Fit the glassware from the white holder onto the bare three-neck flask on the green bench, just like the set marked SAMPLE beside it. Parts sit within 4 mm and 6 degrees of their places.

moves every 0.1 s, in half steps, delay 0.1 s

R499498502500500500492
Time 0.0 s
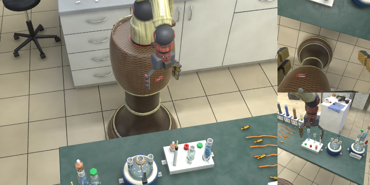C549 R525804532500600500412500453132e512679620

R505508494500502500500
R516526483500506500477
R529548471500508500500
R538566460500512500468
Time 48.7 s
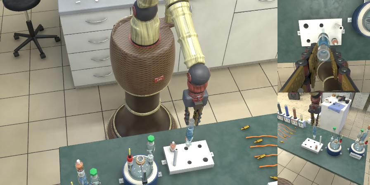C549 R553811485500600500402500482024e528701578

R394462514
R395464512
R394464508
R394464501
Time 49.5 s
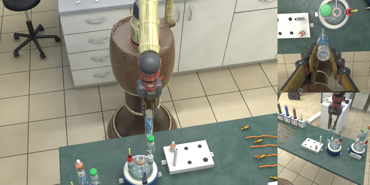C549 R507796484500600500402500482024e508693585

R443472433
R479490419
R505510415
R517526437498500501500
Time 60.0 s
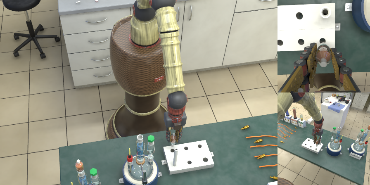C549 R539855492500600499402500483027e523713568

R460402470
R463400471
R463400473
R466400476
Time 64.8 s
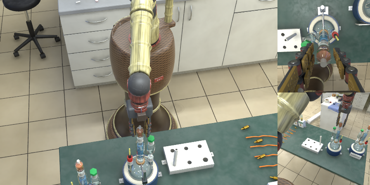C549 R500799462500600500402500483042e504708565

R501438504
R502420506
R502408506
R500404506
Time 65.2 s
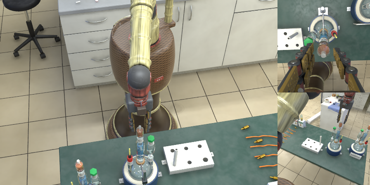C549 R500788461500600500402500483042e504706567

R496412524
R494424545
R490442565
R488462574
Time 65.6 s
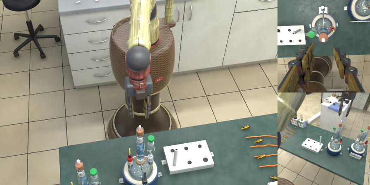C549 R499770466500600500402500483042e504700572

R491478563
R495488541
R497494518
R500498506
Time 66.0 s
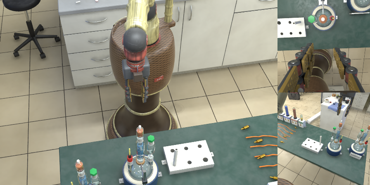C549 R497764479500600499402500483042e504691583

hold
hold
hold
hold
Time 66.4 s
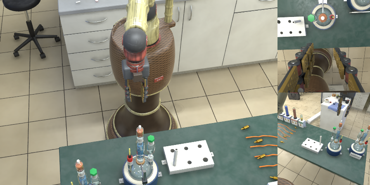C549 R497764479500600500402500483042e504691584

R501496504
R504496505
R504494505
R502494506
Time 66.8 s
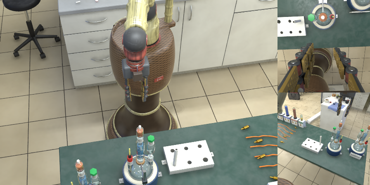C549 R497764479500600500402500483042e504691584

hold
hold
hold
hold
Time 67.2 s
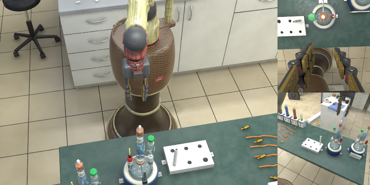C549 R497764479500600500402500483042e504691584

hold
hold
hold
hold
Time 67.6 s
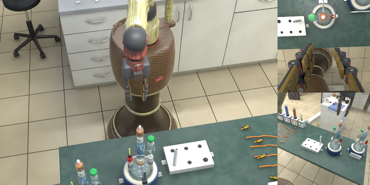C549 R497764479500600500402500483042e504691584

hold
hold
hold
hold
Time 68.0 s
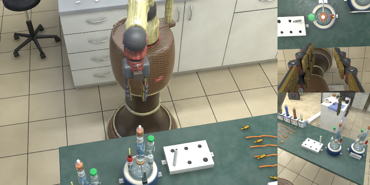C549 R497764479500600500402500483042e504691584

done
